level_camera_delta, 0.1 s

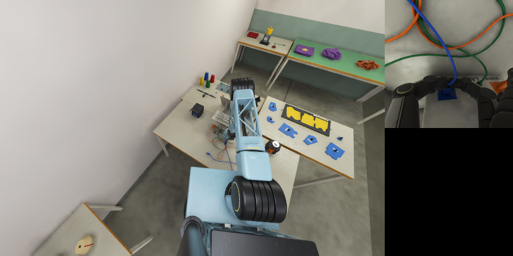R 352 1169 640, 4 91 41, -88 -16 45, 0, tips 0 -13 156, 30 126 155, 0 9 158, -30 125 157. Base. Camera 1211, 0 85 53, 100 0 0

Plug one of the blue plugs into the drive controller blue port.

R501499506500499500500t500519488i500500500m500470478r500502498 B500500500
